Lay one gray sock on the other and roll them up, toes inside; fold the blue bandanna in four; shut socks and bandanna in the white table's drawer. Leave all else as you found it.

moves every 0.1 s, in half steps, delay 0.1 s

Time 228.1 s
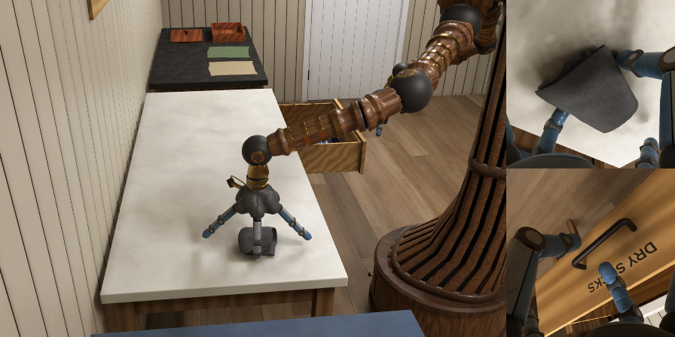C528 R636741809453588496412453491040t500470679i643500660m500530679r354500658e767652835 L504718548500600500503500600094t500556679i646500657m500442679r358500661e601611559

Lt500494500m500505500
Lt500494500m500505500
Lt500494500m500505500
Lt500494500m500505500
Lt500494500m500505500
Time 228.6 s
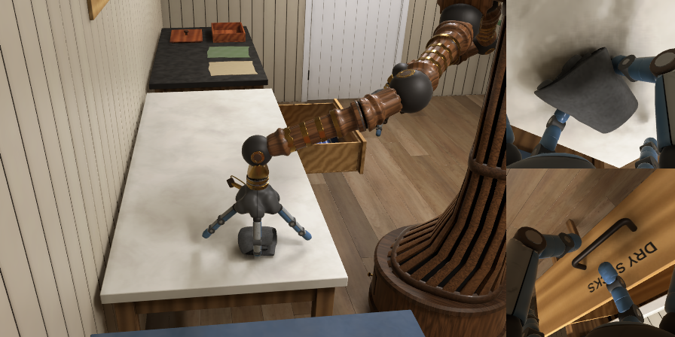C528 R636741809453588496412453491040t500470679i643500660m500530679r354500658e767652835 L504718548500600500503500600077t500546679i646500657m500450679r358500661e601611559

Lt500494500m500505500
Lt500494500m500505500
Lt500494500m500505500
Lt500494500m500506500
Lt500494500m500506500
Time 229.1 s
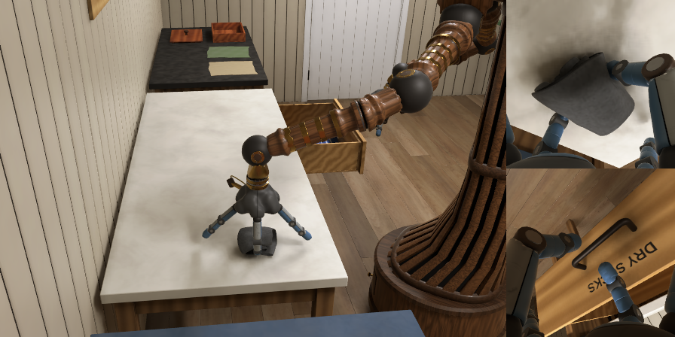C528 R636741809453588496412453491040t500470679i643500660m500530679r354500658e767652835 L504718548500600500503500600061t500537679i646500657m500456679r358500661e601611559

Lt500494499m500506499
Lt500494499m500506499
Lt500494500m500506500
Lt500495500m500505500
Lt500495500m500505500
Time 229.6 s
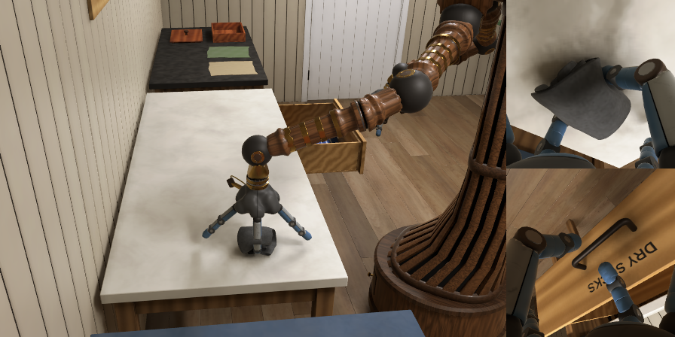C528 R636741809453588496412453491040t500470679i643500660m500530679r354500658e767652835 L504718548500600500503500600045t500528679i646500657m500464679r358500661e601611559

Lt500494500m500506500
Lt500494500m500506500
Lt500494499m500507499
Lt500494499m500507499
Lt500494499m500507499
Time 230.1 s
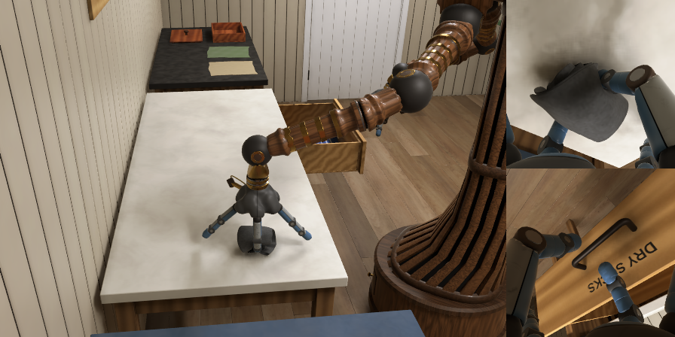C528 R636741809453588496412453491040t500470679i643500660m500530679r354500658e767652835 L504718548500600500503500600030t500520679i646500657m500471680r358500661e601611559

Lt500495500m500506499
Lt500495500m500507499
Lt500494499m500507499
Lt500493499m500507499
Lt500493499m500508499
